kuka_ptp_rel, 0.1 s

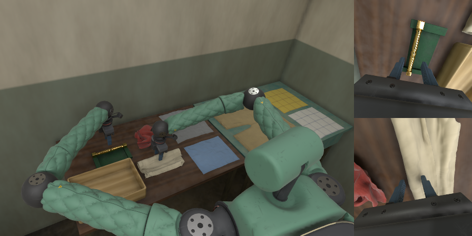R joints 98 10 -109 98 -88 71 -12, 704 170 28, 6 1 -100, -99 -14 -6, 42. L joints 91 58 -92 94 90 -88 -46, 823 425 106, 0 0 -100, -99 -15 0, 44. Torso joints 585. Camera -224 486 1073, 72 -32 -62, -35 -93 7

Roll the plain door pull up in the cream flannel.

R: PTP_REL {A1 0.53, A2 0.14, A3 -0.72, A4 1.53, A5 -3.51, A6 -1.28, A7 2.69}
R: GRIP(38.6)
